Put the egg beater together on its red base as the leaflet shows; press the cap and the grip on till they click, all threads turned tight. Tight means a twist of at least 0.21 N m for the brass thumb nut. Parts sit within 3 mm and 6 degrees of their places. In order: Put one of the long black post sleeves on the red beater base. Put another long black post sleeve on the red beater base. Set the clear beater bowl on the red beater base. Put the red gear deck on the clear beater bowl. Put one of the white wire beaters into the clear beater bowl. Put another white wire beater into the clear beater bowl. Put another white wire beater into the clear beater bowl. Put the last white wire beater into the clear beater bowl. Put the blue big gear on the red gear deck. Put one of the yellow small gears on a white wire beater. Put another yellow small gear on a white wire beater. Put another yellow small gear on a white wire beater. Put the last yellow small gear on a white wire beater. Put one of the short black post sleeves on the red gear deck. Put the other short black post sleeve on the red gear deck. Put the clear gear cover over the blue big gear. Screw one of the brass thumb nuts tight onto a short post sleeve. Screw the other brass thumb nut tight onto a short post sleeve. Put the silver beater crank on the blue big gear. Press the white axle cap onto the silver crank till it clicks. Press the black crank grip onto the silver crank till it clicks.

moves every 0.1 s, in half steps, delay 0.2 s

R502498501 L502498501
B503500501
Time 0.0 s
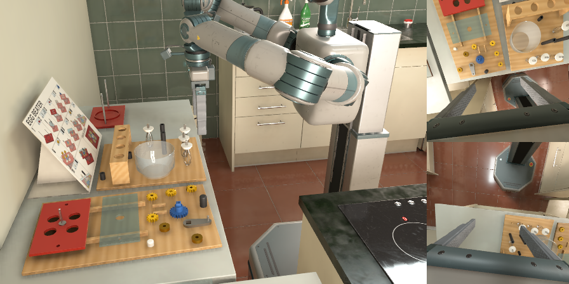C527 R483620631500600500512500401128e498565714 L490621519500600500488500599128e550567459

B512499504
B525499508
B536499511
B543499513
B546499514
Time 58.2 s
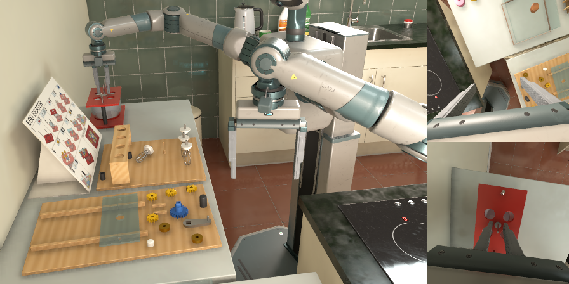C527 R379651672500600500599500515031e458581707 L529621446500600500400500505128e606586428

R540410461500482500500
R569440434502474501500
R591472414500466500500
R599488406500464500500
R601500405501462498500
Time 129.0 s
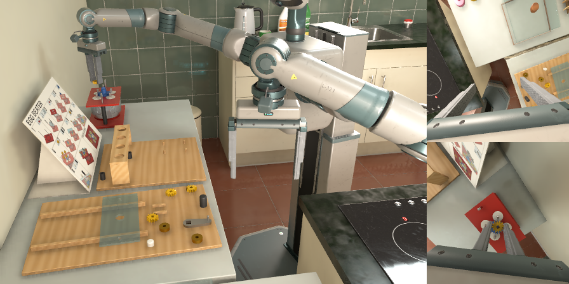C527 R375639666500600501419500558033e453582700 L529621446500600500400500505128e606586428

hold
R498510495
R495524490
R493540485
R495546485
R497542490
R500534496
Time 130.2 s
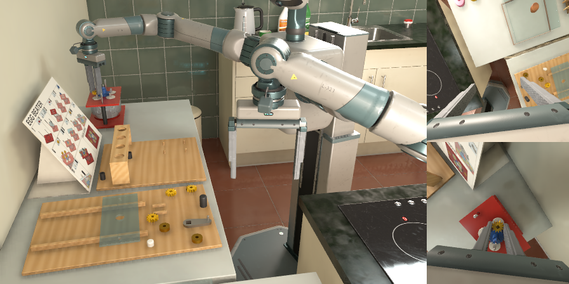C527 R373651664500600501419500559033e451587699 L529621446500600500400500505128e606586428

hold
hold
hold
R502506501
R502512501e498498495
hold
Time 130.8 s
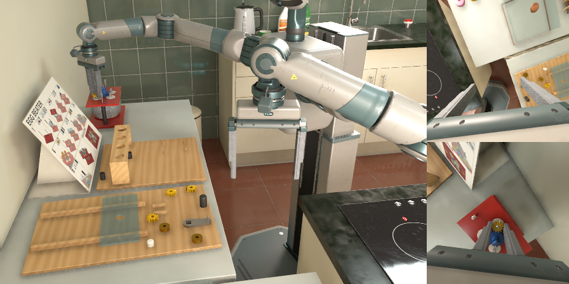C527 R373653664500600501419500559033e451588699 L529621446500600500400500505128e606586428

R502504501500500500510
hold
hold
hold
hold
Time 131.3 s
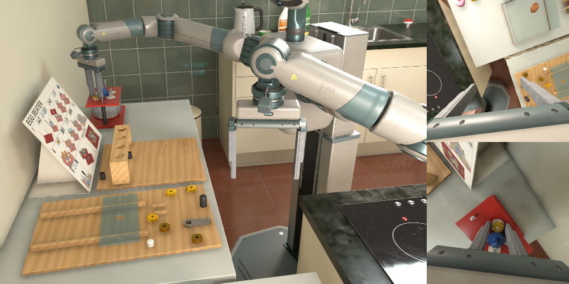C527 R373655664500600501419500559043e451587699 L529621446500600500400500505128e606586428

hold
R503476499
R507454494500498500500
R520432473500496500500
R536424447500494500503
R554432422500492500500
R566452403500492500500
R574474393500490500500
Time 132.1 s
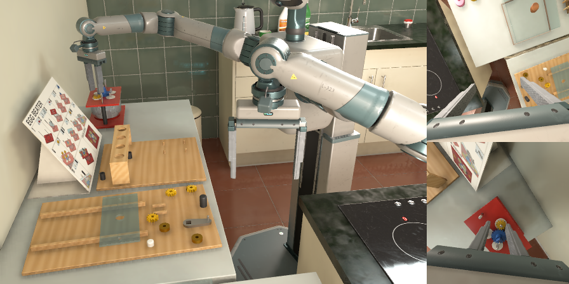C527 R377644658500600501418500557046e452582699 L529621446500600500400500505128e606586428

R575488389498490499500e494484483
R578498388498490499500
R578504388498492499500
R578510386499492497500
R578514388499492497500
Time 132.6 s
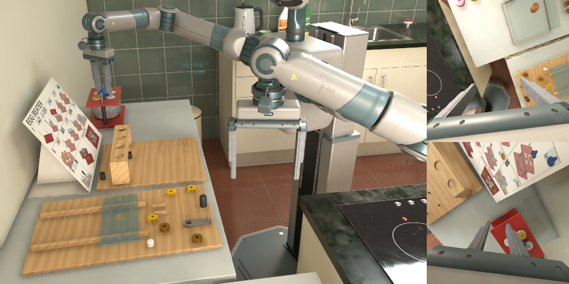C527 R392640635499600501414499551046e451579696 L529621446500600500400500505128e606586428

R576518387499490497500e475490446
R576520387498490499500
R575520389498490499500
R577522390498492499500
R577524390498492499500
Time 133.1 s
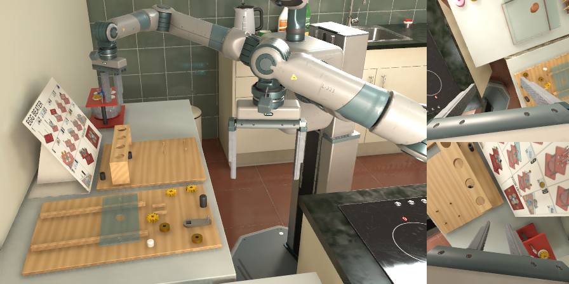C527 R410644608500600501411499545046e446577685 L529621445500600500400500505128e606586428

R575528389498490499500e473498418
R574530391498490499500e474498409
R574530391498490499500e476498404
R574530391498492499500e478502402
R574532391498492499500
